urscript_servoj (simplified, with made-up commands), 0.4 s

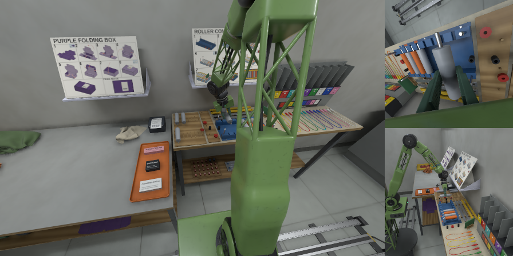R joints 5 22 123 -37 39 26, 658 -144 123, -1 -38 -92, 1 92 -38, 31. Torso joints 553. Base. Camera 23 182 627, 74 -11 -66, -15 -99 0
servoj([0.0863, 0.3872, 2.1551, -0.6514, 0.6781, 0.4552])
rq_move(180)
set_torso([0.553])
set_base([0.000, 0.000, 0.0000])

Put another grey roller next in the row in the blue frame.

servoj([0.1707, 0.4347, 2.1640, -0.9926, 0.7035, 0.6660])
rq_move(201)
set_base([0.000, 0.000, 0.0001])
